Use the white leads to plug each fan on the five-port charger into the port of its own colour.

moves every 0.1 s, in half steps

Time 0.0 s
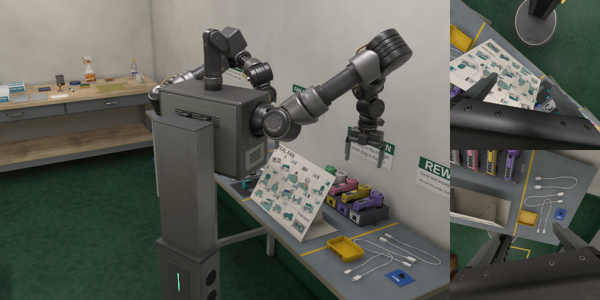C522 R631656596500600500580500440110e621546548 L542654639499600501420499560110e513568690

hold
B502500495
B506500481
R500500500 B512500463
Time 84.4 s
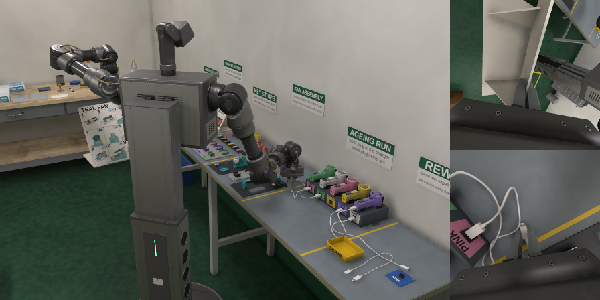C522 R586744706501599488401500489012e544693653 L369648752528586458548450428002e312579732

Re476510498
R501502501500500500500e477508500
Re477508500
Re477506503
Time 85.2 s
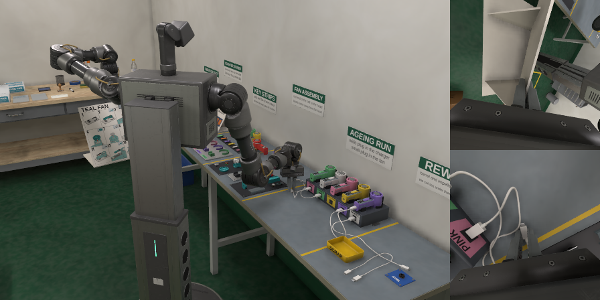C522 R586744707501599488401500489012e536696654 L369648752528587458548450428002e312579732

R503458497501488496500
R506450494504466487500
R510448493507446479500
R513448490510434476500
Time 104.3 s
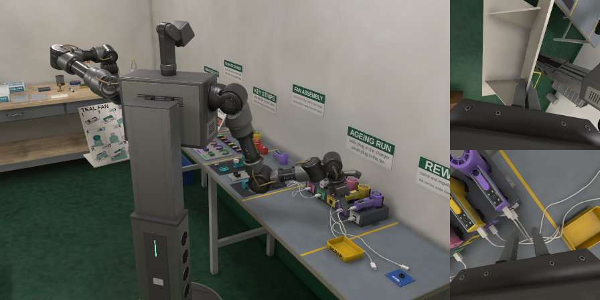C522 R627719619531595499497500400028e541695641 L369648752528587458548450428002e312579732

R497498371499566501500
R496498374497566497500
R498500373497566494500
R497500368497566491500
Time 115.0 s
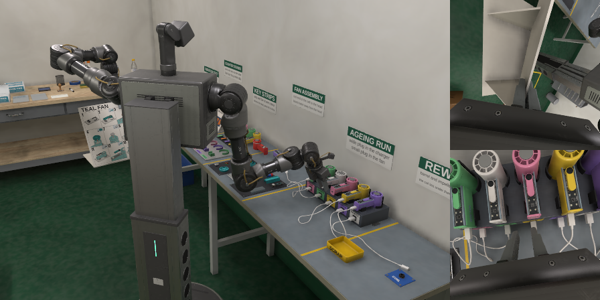C522 R616718671541589521552496414025e524698653 L369648752528587458548450428002e312579732

R474412585504472479500
R468440604504468484500
R464466620503466492500
R461486626501464496500
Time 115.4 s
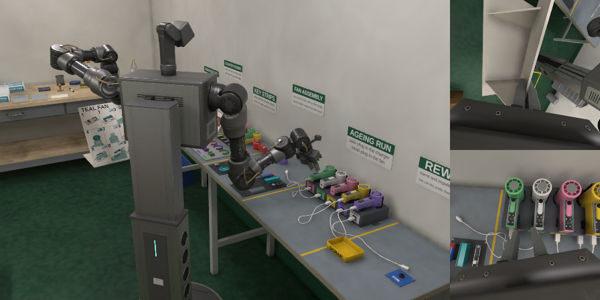C522 R609706694543584532570492429025e521698657 L369648752528587458548450428002e312579732

R460496627501464499500
R460500627500464500500
R460500627500464500500
R460500627501464499500
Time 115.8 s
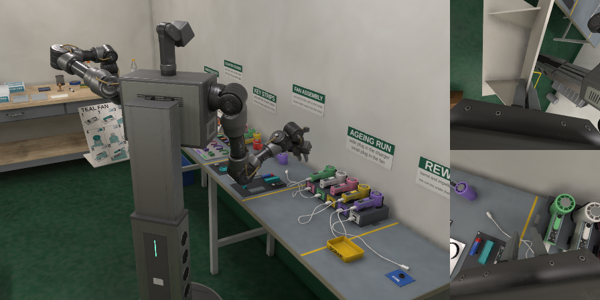C522 R600706721534584542586491450025e520696665 L369648752528587458548450428002e312579732

R458506626500464500500
R458518623497462503500
R464538609493464507500
R470564592487468510500
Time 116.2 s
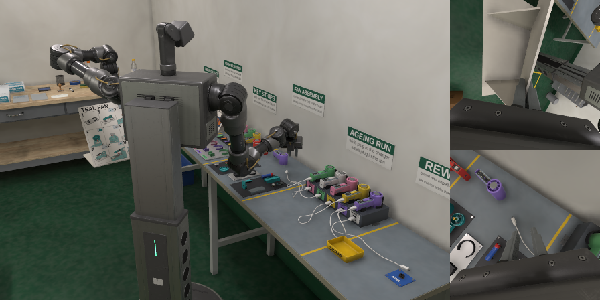C522 R592712746519587546596492474025e521692678 L369648752528586458548450428002e312579732

R477586571483474511500
R483596554482478513500
R488584537484482513500
R493562524487488510500
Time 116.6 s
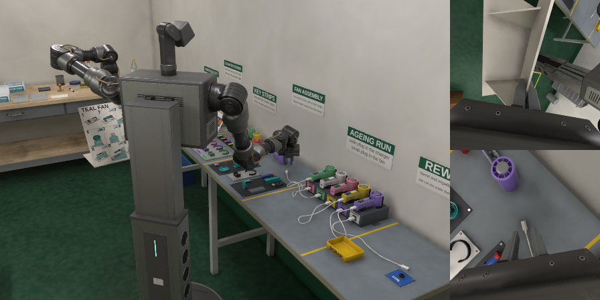C522 R588731757505593536600499490025e527687684 L370648752528587458548450428002e312579732

R497536511491494506500
R499514504
hold
hold
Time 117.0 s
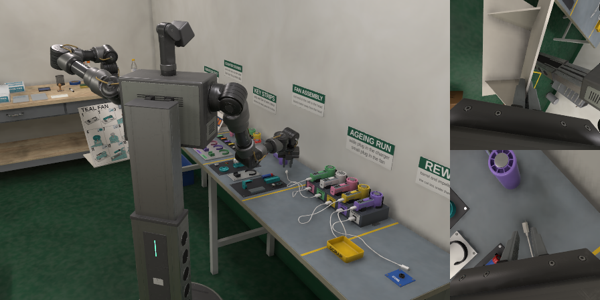C522 R588733758503594534600500492025e530686686 L369648752528587458548450428002e312579732

R500500497
R501506499497500494500
R503518503494502483500
R501528504492502477500
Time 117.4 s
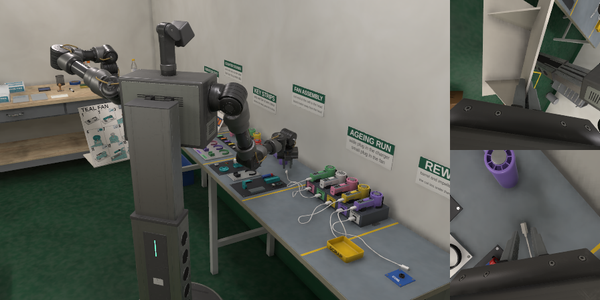C522 R588736759511594531599492491025e531687683 L369648752528586458548450428002e312579732

R501532504492502477500
R504532501493502482500
R504530501
R503522500500500497500
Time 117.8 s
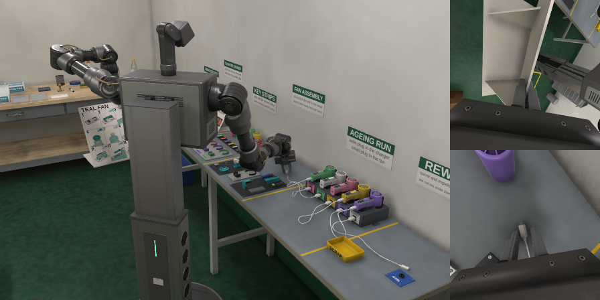C522 R589743759521594527598481491025e534688679 L369648752528587458548450428002e312579732

R503510500
R501504499
hold
R501504499500500500475
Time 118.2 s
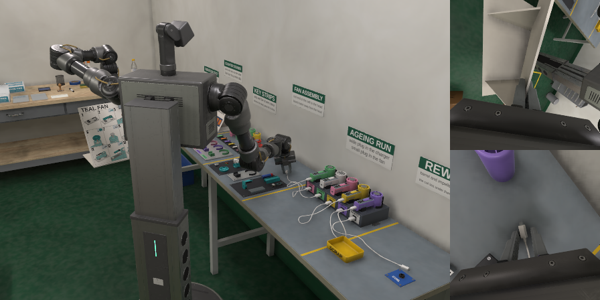C522 R589743759521594528598481491025e534688679 L369648752528587458548450428002e312579732

hold
hold
hold
hold
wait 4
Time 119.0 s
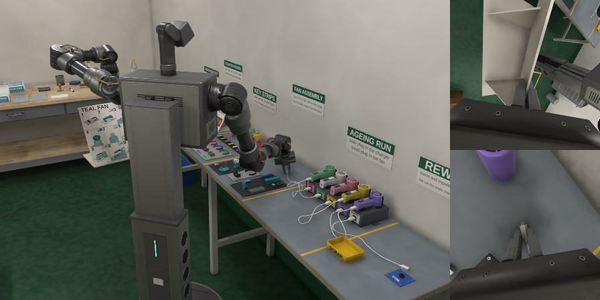C522 R589743759521594528598481491013e534688679 L369648752528586458548450428002e312579732

Re514498492
Re527498485
Re533498482
Re531496486
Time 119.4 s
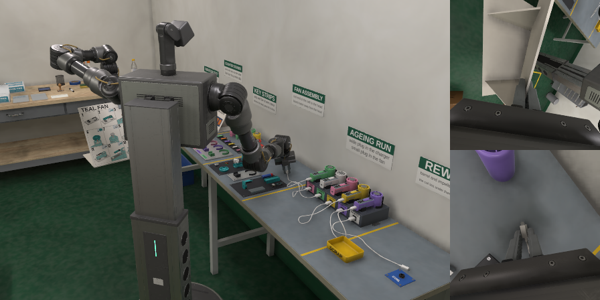C522 R589743759521594528598480491013e538688677 L369648752528587458548450428002e312579732

Re533494487
Re534492489
Re537490492
Re538486493
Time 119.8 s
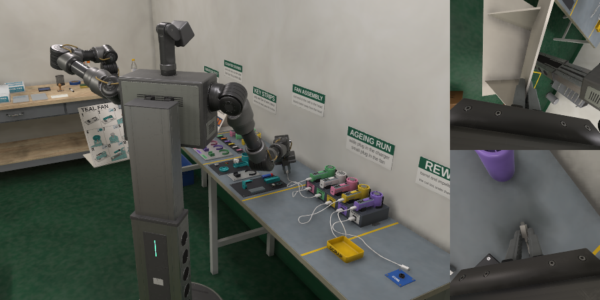C522 R589743759521594528598480491013e546686674 L369648752528586458548450428002e312579732

Re538484496
R500502500e540482497
Re541480499
Re541476502
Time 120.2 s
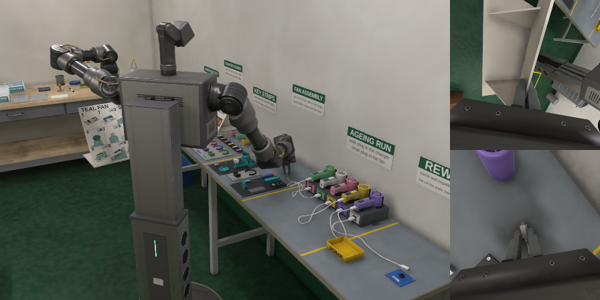C522 R589743759521594528598481491013e554683673 L369648752528586458548450428002e312579732

Re541474502
Re541472504
Re540470506
Re538468507
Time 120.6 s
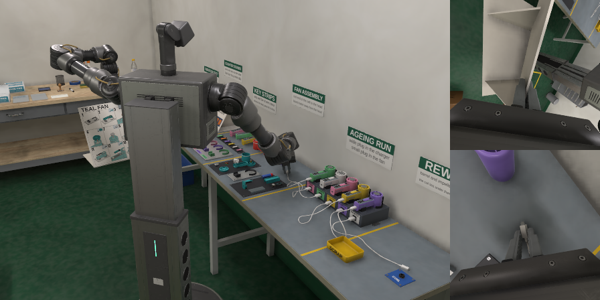C522 R589743759521594528598481491013e563677674 L369648752528587458548450428002e312579732

Re537466509
Re535466510
Re532466510
Re531466512
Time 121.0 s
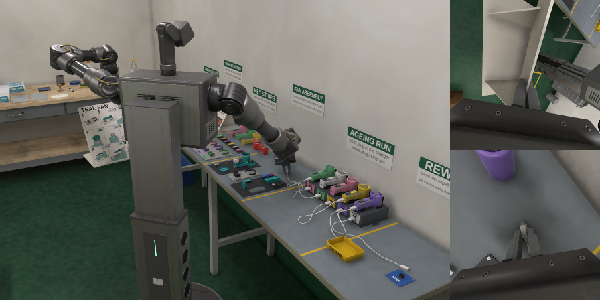C522 R589743759521594528598480491013e570669675 L369648752528587458548450428002e312579732

Re528464514
Re525464514
Re524464516
Re523462517
